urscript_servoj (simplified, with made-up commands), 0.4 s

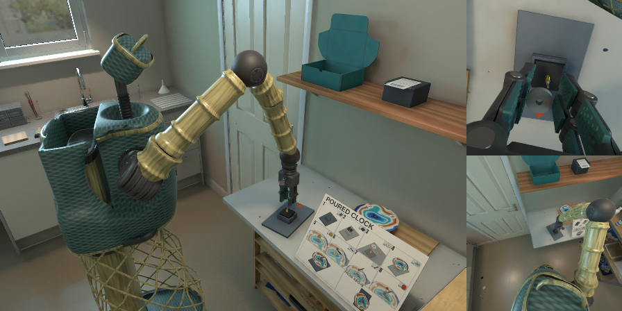R joints 134 0 15 111 -25 -25 6, 682 -94 138, 1 0 -100, -45 89 0, 34. Torso joints 763. Base. Camera 158 -1225 1060, 21 85 -49, 97 -25 -4
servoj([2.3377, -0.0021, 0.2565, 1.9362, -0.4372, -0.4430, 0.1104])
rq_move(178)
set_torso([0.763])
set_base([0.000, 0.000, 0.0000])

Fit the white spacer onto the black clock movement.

servoj([2.3380, -0.0151, 0.2544, 1.9666, -0.4336, -0.4143, 0.1224])
rq_move(188)
set_base([0.000, 0.000, -0.0002])
